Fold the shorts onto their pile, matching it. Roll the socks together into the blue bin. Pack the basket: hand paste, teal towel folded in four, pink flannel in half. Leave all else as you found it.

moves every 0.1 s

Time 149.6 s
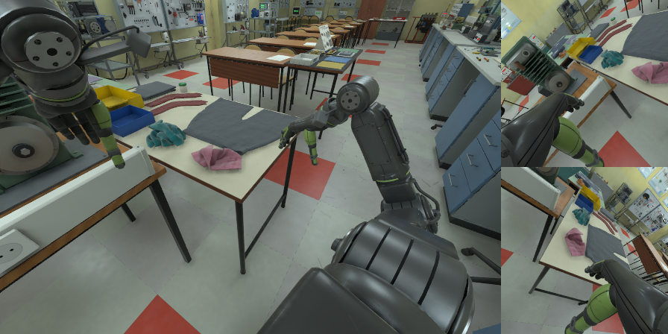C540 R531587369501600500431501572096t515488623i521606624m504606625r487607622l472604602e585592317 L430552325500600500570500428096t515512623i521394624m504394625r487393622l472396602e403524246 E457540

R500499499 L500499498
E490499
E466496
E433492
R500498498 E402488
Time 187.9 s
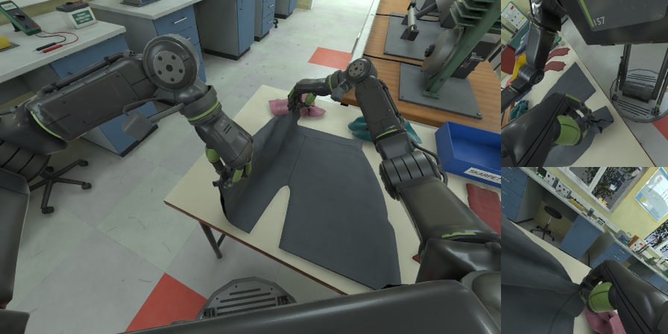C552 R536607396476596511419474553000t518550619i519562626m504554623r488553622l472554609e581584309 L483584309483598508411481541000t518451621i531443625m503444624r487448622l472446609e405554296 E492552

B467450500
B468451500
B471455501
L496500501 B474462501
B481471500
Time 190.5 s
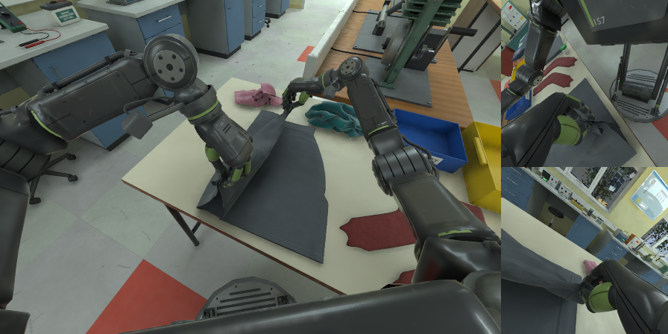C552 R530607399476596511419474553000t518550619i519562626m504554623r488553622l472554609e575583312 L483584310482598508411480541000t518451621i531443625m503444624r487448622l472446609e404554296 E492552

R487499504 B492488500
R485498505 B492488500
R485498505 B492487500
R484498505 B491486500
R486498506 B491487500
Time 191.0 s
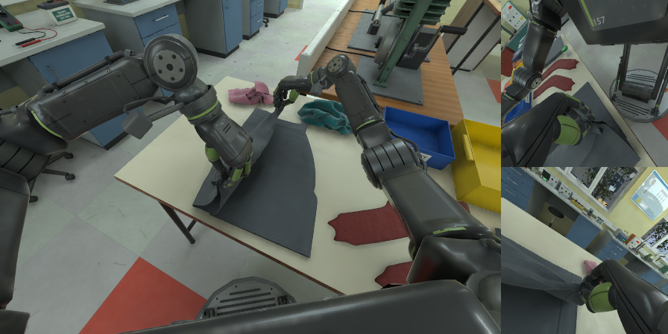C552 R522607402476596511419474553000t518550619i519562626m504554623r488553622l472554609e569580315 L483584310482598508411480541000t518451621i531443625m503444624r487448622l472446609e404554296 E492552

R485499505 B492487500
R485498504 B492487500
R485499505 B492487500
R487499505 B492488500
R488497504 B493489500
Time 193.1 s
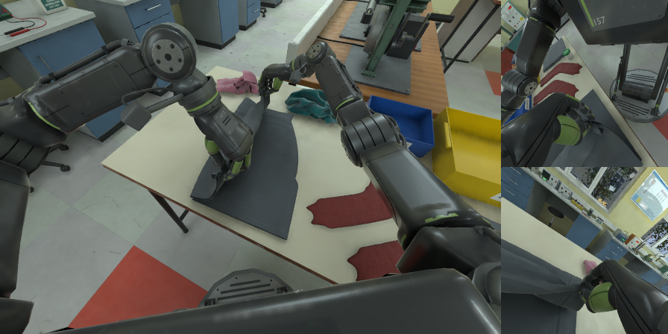C554 R510606409476596511419474553000t518550619i519562626m504554623r488553622l472554609e557573320 L483583310482598508411480541000t518451621i531443625m503444624r487448622l472446609e404553297 E492554

hold
hold
hold
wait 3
L501500498
R506500495502500504500 L509505494502500503500
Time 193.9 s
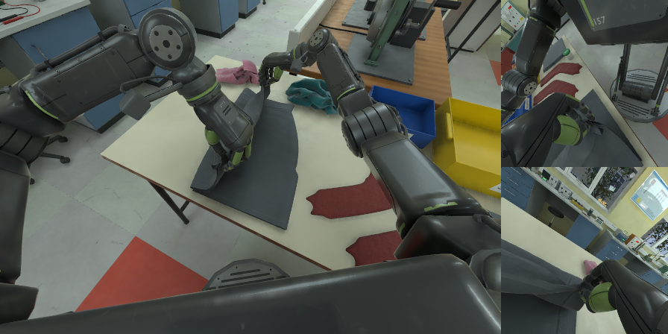C556 R510605409475596511419473553000t518550619i519562626m504554623r488553622l472554609e557572320 L483583310482598508411480541000t518451621i531443625m503444624r487448622l472446609e404553297 E492556

R513502492504500508500 L518511490503500506500
R518504491505500510500 L525514488504500507500
R518504492505500510500 L526516487504500507500
R516506492506500511500 L525520487504501508500
R515507492506500511500 L523522487504501509500
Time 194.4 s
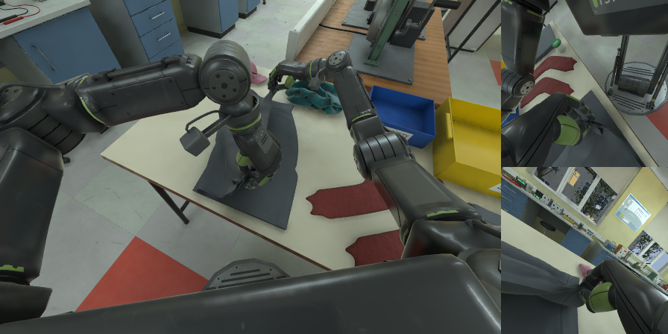C556 R518609405457588520427453549000t518550619i519562626m504554623r488553622l472554609e566585314 L495593305467593515416464540000t518451621i531443625m503444624r487448622l472446609e417552303 E492556

R513509493505500511500 L522524488504500508500
R512508494505500510500 L520525489504500507500
R510510494504500509500 L518527489504500507500
R509510495504500508500 L517528490504500506500
R507510496504500507500 L516529491503500506500
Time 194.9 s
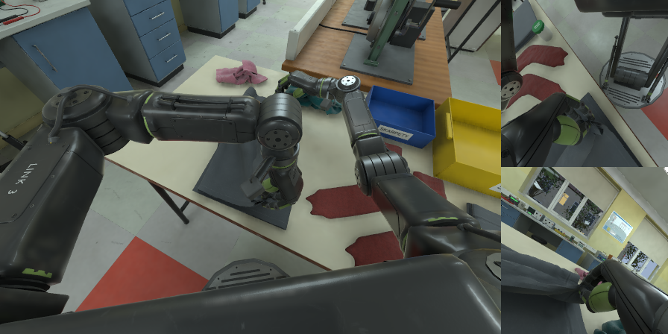C556 R523614403443578527436438545000t518550619i519562626m504554623r488553622l472554609e569593308 L505607300455587521422450537000t518451621i531443625m503444624r487448622l472446609e433554307 E492556

R506510496503500507500 L514528492503500505500
R505510497503500507500 L511527493503500505500
R503510497503501506500 L509524494503500504500e517519498
L505513496e511518497
R499501498501500501500 L501504497e503507499
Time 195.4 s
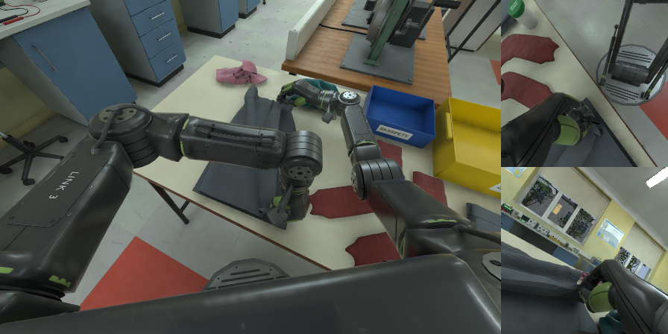C556 R525619402436570530443430543000t518550619i519562626m504554623r488553622l472554609e567597306 L510619298448582524426443534000t517451621i531444625m503444624r487448622l472446609e444562306 E492556

L499499499500500500500e501500500
hold
hold
hold
hold
R499498500 L499499498
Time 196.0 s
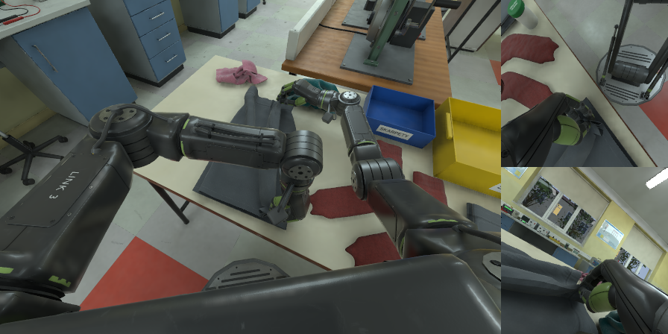C556 R525619402436570530443430542000t518550619i519562626m504554623r488553622l472554609e567596306 L510619298448582524426443535000t517451621i531444625m503444624r487448622l472446609e444562306 E492556

L498499498
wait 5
Rt502524485i501474489 Lt503473483
Rt500513493i501482493m500499499r500504500l500504500 Lt501484492i490513495m501504498r500496500l500496500
Rt498491502i502496497m500508501r500511500l500506500 Lt499506501i491501499m501495500r500489500l501492500
Rt497477505i501504499m500513502r500510499l499512500 Lt498520504i493493500m501490501r500490500l500487500
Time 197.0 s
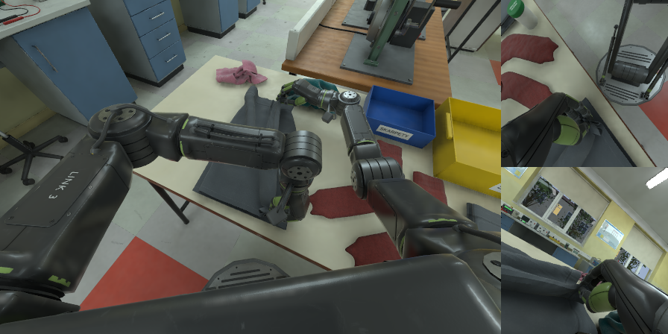C556 R525619403436570530443430542000t519550619i520563626m504555623r488556622l472557609e567596307 L510619298448582524426443535000t515451620i525441626m503442625r487445622l472443609e444562306 E492556

Rt496474505i501505499m500514502r500509500l500511500 Lt500524504i497492499m501491500r500491499
Rt497477504i500507501m500509502r500507500 Lt500521503i497491500m500493501r500493500l500492500
Rt499492501i500503501m500503501l501505500 Lt500508500i498495500m500498500
Rt500499500 Lt500501500i499499500
Rt501503500m500499500 Lt500498500
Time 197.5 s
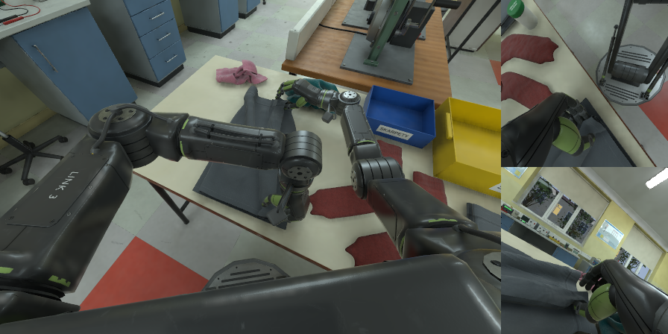C556 R525618403436570530443430542028t515525624i521567626m504568626r488568622l473570609e567596307 L510619298448582524426443535026t515474624i521433625m504433625r487433622l473431609e444562306 E492556

hold
Lt500499500
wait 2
R508497494499500499500t500498500i500502500m500502500r500502500l500502500 L509499494500500499500t500501500i500499500m500499500r500499500l500499500e509509498
R518497489499500498500t500495500i500505500m500505500r500505500l500505500 L519499490t500506500i500493500m500493500r500493500l500493500e517516496
R522496486499499497500t500493500i500507500m500506500r500507500l500507500 L522498488499501498500t500507500m500492500r500492500l500492500e519512496
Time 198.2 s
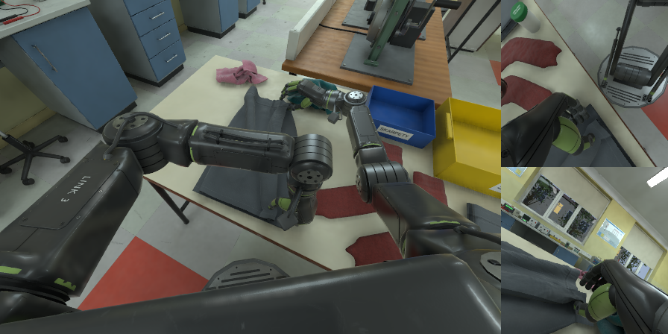C556 R530618400437572530441431543032t515523625i521570626m504571626r488571622l473573610e570597305 L515619296449583524425444535031t515476624i521430625m504430625r487429622l472427609e448566306 E492556

R520494486498499497500 L520496489499501497500t500506500e516506497
R515487487497500495500 L515491492498500496500
R511480487496500492500t500497500i500503500m500504500r500503500l500503500 L511484493497500494500t500505500i500495500m500495500r500495500l500495500
R508473486496500491500t500494500i500506500m500507500r500506500l500506500 L507478495497499493500t500507500i500493500m500494500r500494500l500494500
R507470485495501491500 L504474497497498492500e494488503
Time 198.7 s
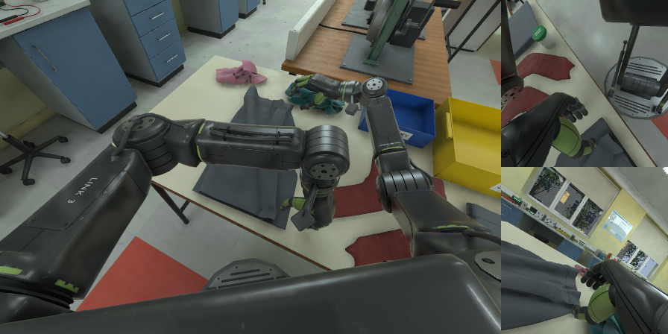C556 R538609393447581525433442547047t515516625i521578626m504578626r488578622l473581610e580598300 L522612292458588520420453537048t515484624i521421625m504421625r487421622l472418609e451566305 E492556

R506471483493503491500 L499473498498496491500e486480505
R505473482492505490500 L494475499498493490500e479478505
R504476481492506490500 L490475498498491489500e472478504
R503476480492507491500 L487475498498491489500e470479502
R502478479492507492500 L484476498498492490500e468481500
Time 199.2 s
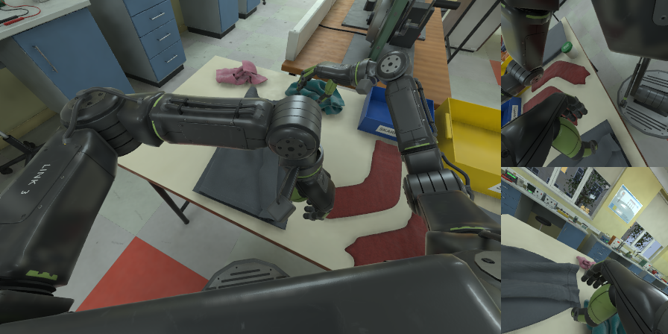C556 R542597383465592517431462561052t515514625i521580626m504581626r488581622l473583610e592593297 L519599291473596512408471527052t515487624i521420625m504420625r487419622l472417609e439556307 E492556

R501480479493506492500 L481477498498492491500e466486498
R500482480493505492500e513486500 L479478498498493492500
R499484482494504493500 L480480499499494493500
R500489489497503496500 L487488499499496496500
hold
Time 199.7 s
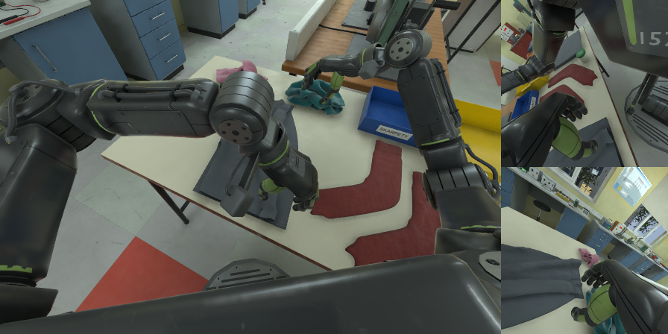C556 R543590376477597511432476570052t515514625i521580626m504581626r488581622l473583610e598587296 L511590291484598508403483517052t515487624i521420625m504420625r487419622l472417609e423551305 E492556

R500499499
L500500499500500500500
L499499499
hold
hold
hold
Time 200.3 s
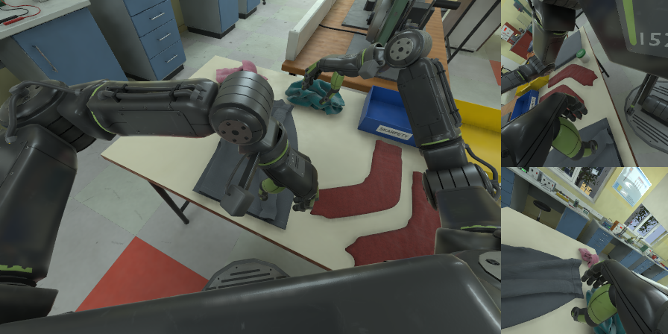C556 R543590375477597511432476570052t515514625i521580626m504581626r488581622l473583610e598587296 L511590291484598508403483517052t515487624i521420625m504420625r487419622l472417609e423551305 E492556

R498499499
hold
hold
hold
B500502497
B501506488
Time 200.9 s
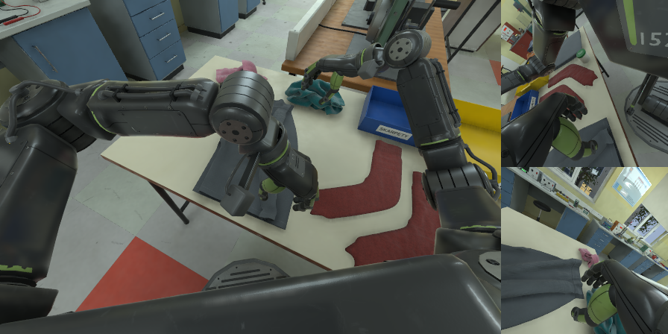C556 R542590375477597511432476570052t515514625i521580626m504581626r488581622l473583610e598587296 L511590291484598508403483517052t515487624i521420625m504420625r487419622l472417609e422551305 E492556

B503513474
B505521460
R497498499 B506527449
B507532440
B509535432
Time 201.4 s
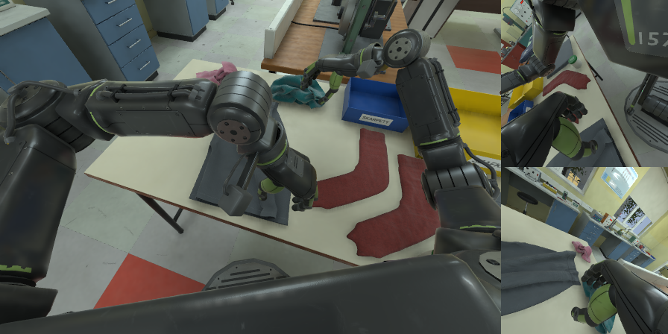C556 R542590376477597511432476570052t515514625i521580626m504581626r488581622l473583610e597587297 L511590291484598508403483517052t515487624i521420625m504420625r487419622l472417609e422551305 E492556

B510537428
B510538426
B509538426
B509537428
B508534435
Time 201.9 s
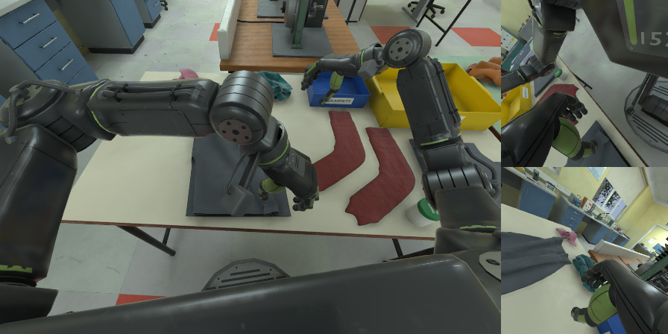C556 R542590376477597511432476570052t515514625i521580626m504581626r488581622l473583610e598587296 L511590291484598508403483517052t515487624i521420625m504420625r487419622l472417609e423551305 E492556

B507530443
B506524453
B504518465
B503511478
B501505491
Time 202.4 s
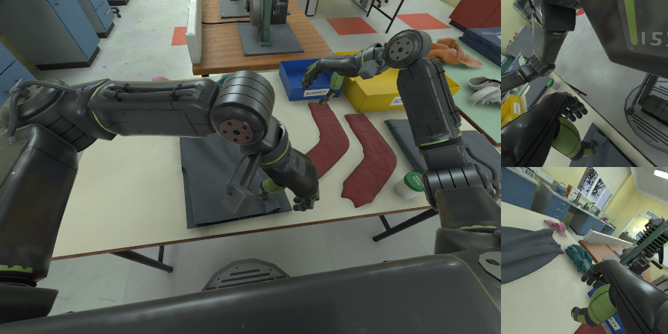C556 R543590376477597511432476570052t515514625i521580626m504581626r488581622l473583610e599587296 L512590291484598508403483517052t515487624i521420625m504420625r487419622l472417609e423551305 E492556

hold
hold
hold
hold
hold
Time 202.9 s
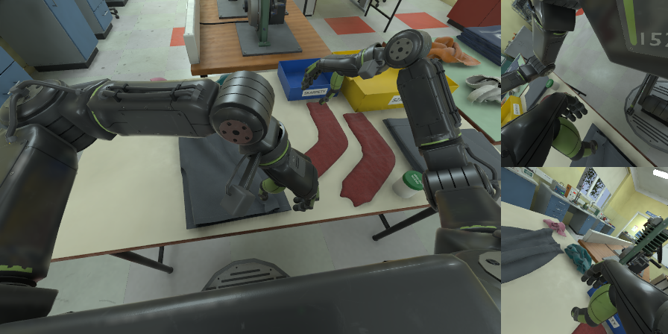C556 R542590376477597511432476570052t515514625i521580626m504581626r488581622l473583610e598587296 L511590291484598508403483517052t515487624i521420625m504420625r487419622l472417609e422551305 E492556

R497499497500497498500t500507500i500494500m500494500r500495500l500496500 L491499505500495499500t500493500i500505500m500505500r500505500l500505500
R497499496499495497500 L483499511500489498500
R495498495499494496500t500507500r500495500 L477499515500487497500m500505500r500505500l500505500
R494498495499493496500t500505500i500493500m500494500r500495500l500497500 L475499516500486497500t500496500i500504500m500505500r500505500l500505500
R494499494499492495500t500505500i500493500m500494500r500495500l500497500 L473499516500485497500t500496500i500504500m500505500r500505500l500505500
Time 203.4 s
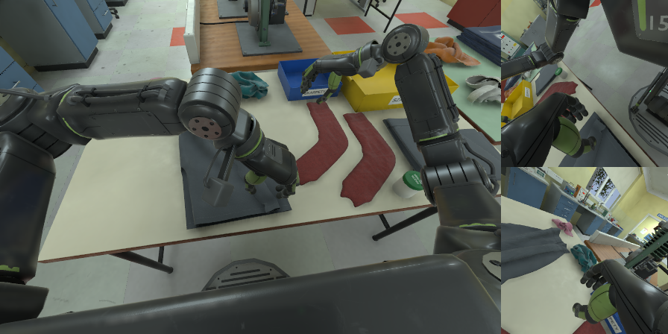C556 R541590374481598508425480564038t515521625i521574626m504574626r488575622l473579610e597585298 L503590297487599505401487499040t515480624i521425625m504426625r487425622l472423609e411553301 E492556

R494499493499492495500t500505500i500493500m500494500r500495500l500497500 L472500516500485497500m500505500r500506500l500505500
R494499493499493495500t500505500i500492500m500494500r500495500l500496500 L470500516500484497500t500496500i500504500m500505500r500506500l500505500
R493499493499492495500t500505500i500493500m500494500r500495500 L469499516500483496500t500496500m500505500r500506500l500505500
R492500492499492495500t500505500i500492500m500494500r500495500l500496500 L467499515500483496500t500496500i500503500m500505500r500506500l500505500
R492500491499492495500t500506499i500492499m500494499r500495500l500496500 L466499515500483497500t500496500i500503500m500505500r500506500l500505500
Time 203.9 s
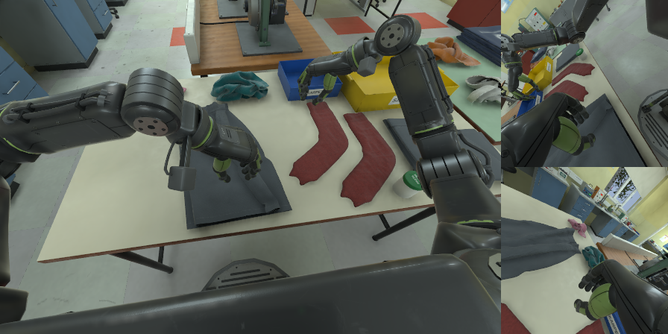C556 R538590370490599504415489552020t515528625i521562626m504564626r488567622l472573610e595583302 L487590306493600501405494469027t515474624i521430625m504433625r487434622l472431609e393555290 E492556

R492500491499491495500t500505499i500492499m500494499r500495500l500496500 L464499515500482497500t500496500i500503500m500505500r500506500l500505500
R492500491499491494500t500505500i500493500m500494500r500495500l500495500 L464499514500482497500t500495500i500503500m500505500r500506500l500505500
R492500490499491494500i500495500r500495500l500495500 L463500514500482496500t500495500i500503500m500505500r500506500l500505500
R491501490498492495500t500503500i500495499m500496500r500495500l500494500 L463500513500484497500t500496500i500503501m500505500r500506500l500505500e473499468
R491501490499493497500t500505500i500497499m500495500r500495500l500494500 L462501512500490498500t500495500i500503501m500505500r500506500l501506500
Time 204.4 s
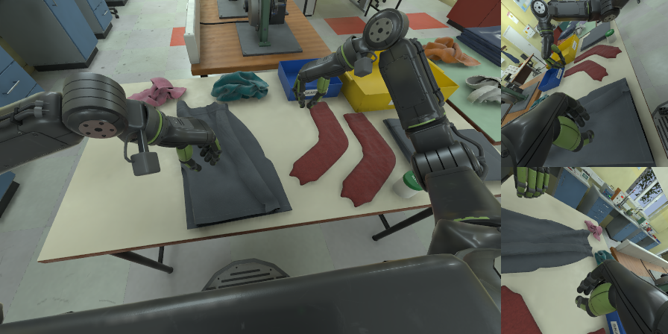C556 R535591365499600500407499538004t515535625i521552626m504557625r488559622l472566610e592581305 L468590314500600500420500440015t515468624i521435625m504441625r487443622l472439609e378557274 E492556

R492502489500494499500t500505500m500495500r500495500l500494500 L462502511t500495500i500498500m500505500r500506500l501506500
R492504488500495500500t500505500m500495500r500495500l500494500 L462504511t500495500m500505500l500506500
R492504488500495500500t500505500r500495500l500494500 L462505510500500501500t500495500m500505500
R492505488500495500500t500505498i500498499m500498499r500496500l500493500 L462507509t500495500m500504500
R493506489500495500500t502518493i499490497m500495498 L463507508t499495500
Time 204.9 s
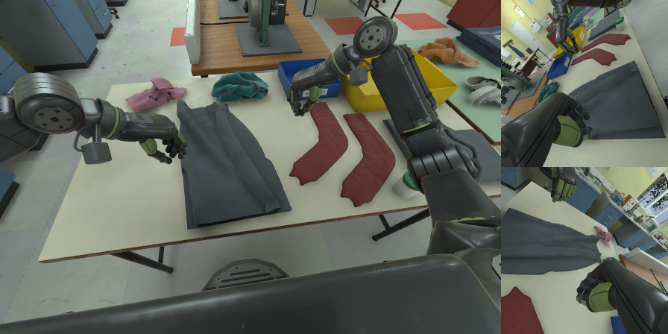C556 R530594360501600500404500528000t515540625i521551625m504550625r488552622l472556610e592583304 L447593320500600500422500437005t516461625i521433625m504448626r487449622l472446609e369557259 E492556

R492506489500495500500t504531484i498483492m501492495 L463508507t500495498i500503499m500502499r500497500l501498500
R492506489500496500500t503523489i498486494m501494497 L464508506t501483493i500510498m500505498r500498500l501499500
R493505489500496500500t502513495i499491496m500497499 L467508505t500499500i500504500m500501500r500500499l500501500
R494505490500496500500t501502499i499496498m499500500 L471507505r500502500
R496503493t501498500i502497499m499501500 L483504502i500501501m500499500
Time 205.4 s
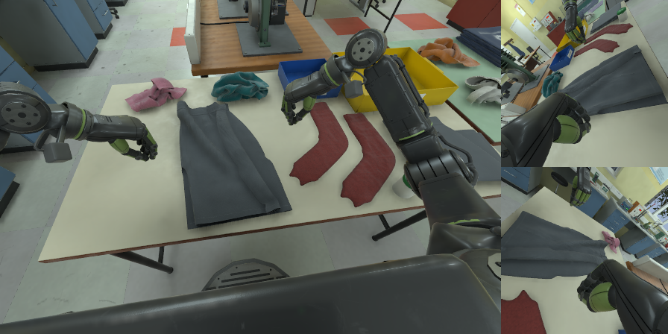C556 R526598354501600500402501520000t514545623i521552626m504549625r488551622l472553610e592586303 L429598323501600500422501437000t516454623i521438625m504450625r487448621l472447609e366558248 E492556

Rm500501500 L494501500t499503501i500503501
R501499499t500500499 Li500504500
Li500505500
Li500506500
Rm500499500
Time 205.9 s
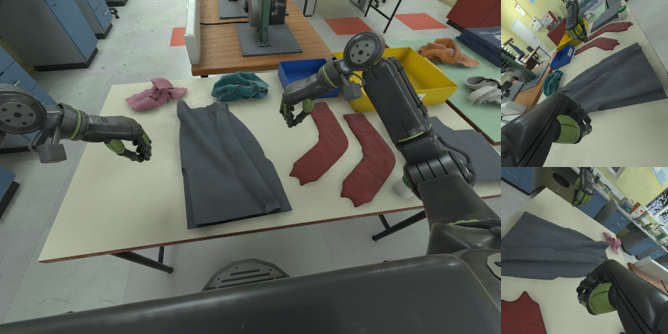C556 R526598354501600500402501519000t514542623i522551626m504550625r488551622l472553610e591586303 L427598323501600500422500437000t516456624i521443626m504450625r487449622l472447609e366558247 E492556

R502499500 L501498499i500506500
R503500500 L502498500t500490497i500506498m500503499
Lt502479491i499511495m501506497
L501499499t501488496i499506497m500503499
Lt500498499i500502499m501500500
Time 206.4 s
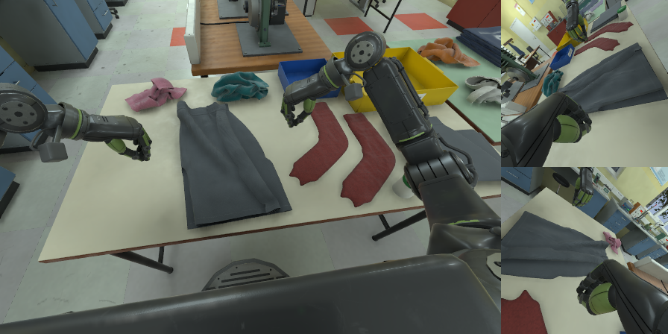C556 R527598354501600500402501519000t514542623i522551626m504549625r488551622l472553610e592586302 L428598323501600500422500437000t515454624i521445626m504451625r487449622l472447609e366558248 E492556

Lm499500500
Lt500499499i500502499m500500499 E497498
Rt501502500 Lm500501500 E489490
E482483
Ri499497499 E484484
hold
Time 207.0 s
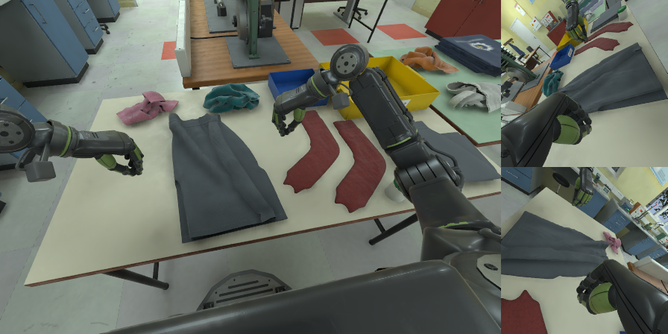C553 R520599355501600500401501514000t515542623i522551626m504549625r488551622l472553610e588587307 L423599319501600500426500433000t515456624i521445625m504450625r487449622l472447609e365559240 E489553

hold
hold
Lt500497499i500503499
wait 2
R487499496500498501500 L506500505
R473500493500495501500 L512501511500501501500
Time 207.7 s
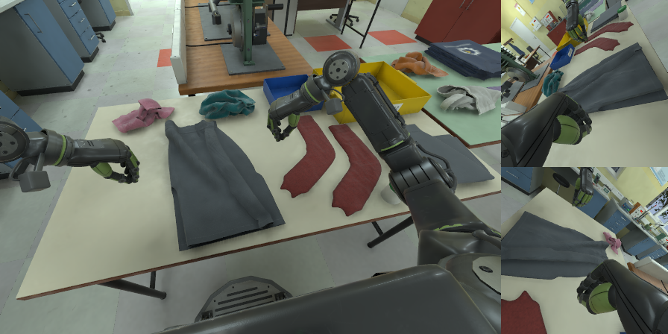C552 R516599354500600500401500512000t515541623i521551626m504549625r488551622l472553610e585588308 L422599318501600500427500432000t515456624i521445625m504450625r487449622l472447609e365559239 E488552

R465501492500493500500 L514502514500502501500
R464502491500493500500 L514504514500502500500
R464504490500493500500 L515506513501502500500e506502519
R464505490500493500500i500498499 L516508512501502500500
R465507490500493500500 L515509512500502500500
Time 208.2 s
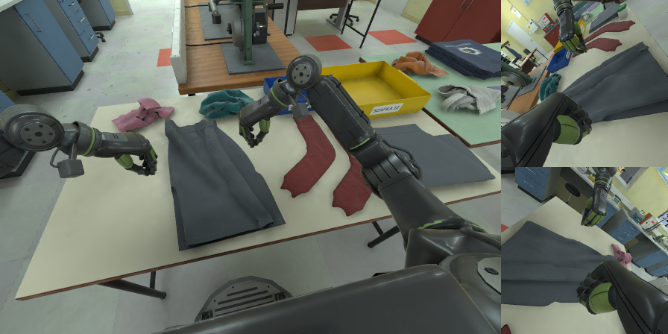C552 R497601349500600500400500498000t515542623i521551626m504549625r488551622l472553610e572589314 L430602326500600500424500435000t515456624i521445625m504450625r487449622l472447609e369561250 E488552

R466509490500492501500 L514512511500502500500
R468510491500492501500 L513514510501502500500
R469511491500492501500 L513515509501502500500
R472512491500493501500 L512514507500502500500
R474514491500493500500 L511515506500502500500
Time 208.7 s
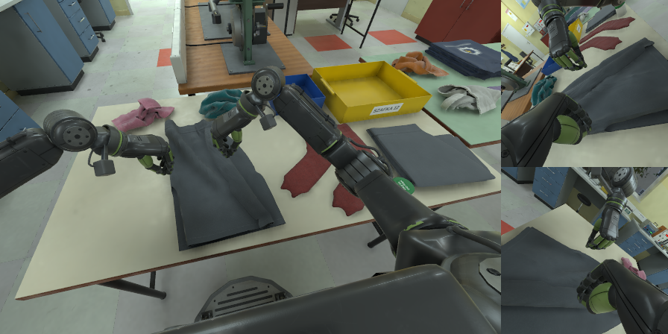C552 R479607345500600499401500484000t515542623i521551625m504549625r488551622l472553610e559591315 L437610332500600500422500438000t515456624i521445625m504450625r487449622l472447609e373565257 E488552

R478519492501494500500 L510517505
R481522493501496501500 L508520504
R484524493500497501500 L508520503
R487523494500497500500 L506518502
R493514496500498500500 L504510501
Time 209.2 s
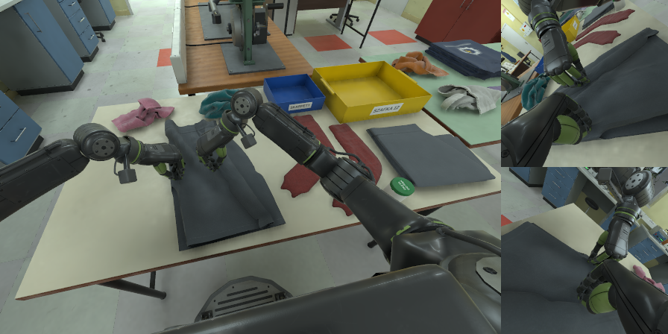C552 R469620341500600499403500475000t515542623i521551625m504549625r488551622l472553610e551595313 L440621334500600500421500439000t515456624i521445625m504450625r487449622l472447609e376570261 E488552

R498504498 L502503499t502483493i499510496m500505497r500504500l500504500
Rt501509497i499493498m501498499r500496500l500496500 Lt504469484i498518492m501509495
Rt503524490i498485494m501494497 L501499499t505463477i498522489m501511493
Rt506536480i497477489m501491495 Lt505465478m501510494
Rt506536479i498476488m501490494
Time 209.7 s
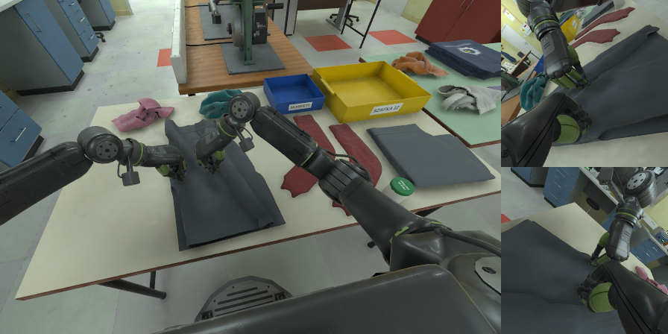C552 R468621341500600500403500475000t514546622i520552626m504549625r488547622l472550610e551596313 L441622334500600500421500439000t515450622i521445626m505452624r487453622l472451609e376571261 E488552

hold
L501499499
L501501499
L501502499
L501503499
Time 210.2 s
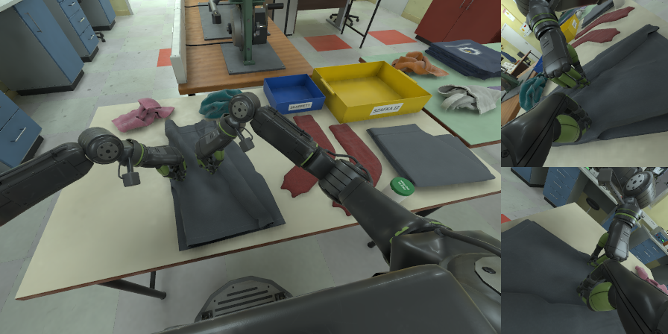C552 R468621341500600500403500475000t516547622i522552626m508550625r488547622l472549610e551596313 L441623334500600500421500439000t516450622i521445626m506452624r487453622l472451609e376571261 E488552

L501503499
L501503499
L501502499
L501503499t505468479
hold
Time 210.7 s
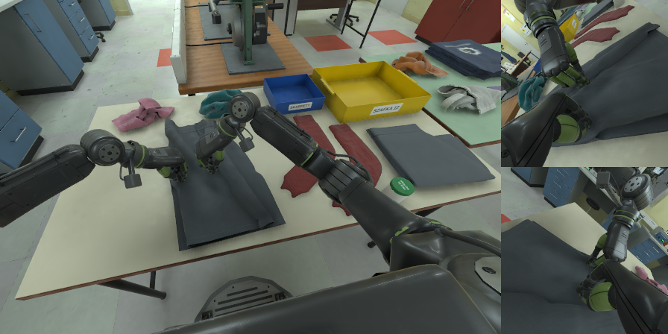C552 R468621341500600500403500475000t516547622i522552626m508550625r488547622l472549610e551596313 L441624335500600500421500439000t516450622i521445626m506452624r487453622l472451609e376572261 E488552

hold
L500503499
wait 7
R501500499
hold
R501500500
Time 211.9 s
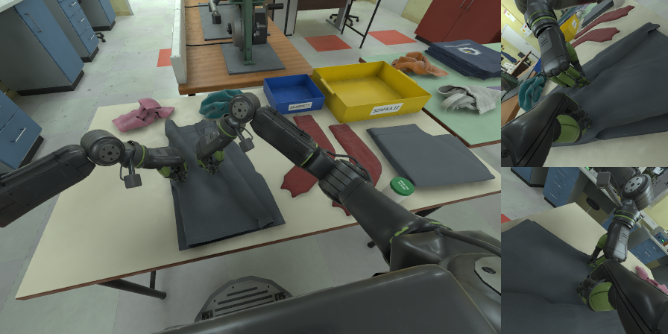C552 R468621341500600500403500475000t516547622i522552626m508550625r488547622l472549610e551596313 L441624335500600500421500439000t516450622i521445626m506452624r487453622l472451609e376572261 E488552

R501500500
hold
R500500499
hold
R501500499
R501500500
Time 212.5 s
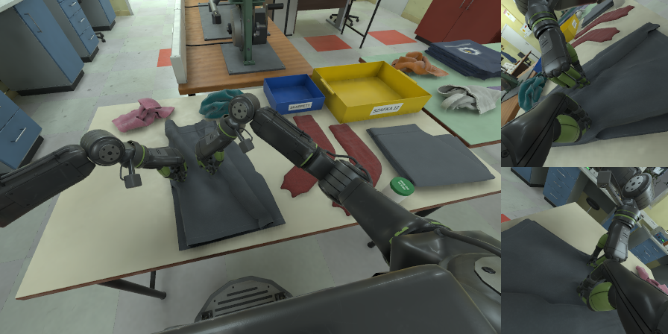C552 R468622341500600500403500475000t516547622i522552626m508550625r488547622l472549610e551596313 L441624335500600500421500439000t516450622i521445626m506452624r487453622l472451609e376572261 E488552

R501501500
hold
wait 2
R501500499
hold
hold
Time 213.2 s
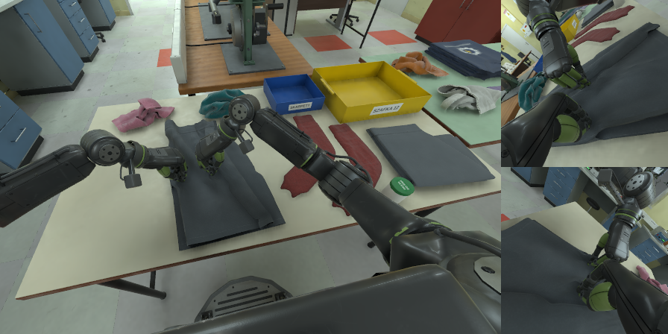C552 R468622341500600500403500475000t516547622i522552626m508550625r488547622l472549610e551596313 L441624335500600500421500439000t516450622i521445626m506452624r487453622l472451609e376572261 E488552

hold
hold
hold
hold
hold
hold
hold
hold
hold
hold
hold
hold
hold
hold
R501499500
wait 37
R501501499
R501502499
R501503500
R500503500
